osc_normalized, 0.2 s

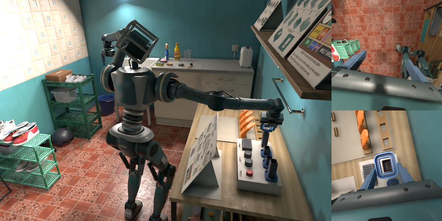R 220 -771 194, 45 13 -88, 26 -97 -1, 56. L 314 474 412, 0 0 -100, 0 -100 0, 110. Base. Camera -1076 -849 870, 78 46 -43, 49 -87 -3

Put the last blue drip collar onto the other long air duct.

[-0.004, -0.003, -0.025, 0.000, 0.000, 0.000, 0.16, 0.000, 0.000, 0.000, 0.000, 0.000, 0.000, -1.00, 0.000, 0.000, 0.000]
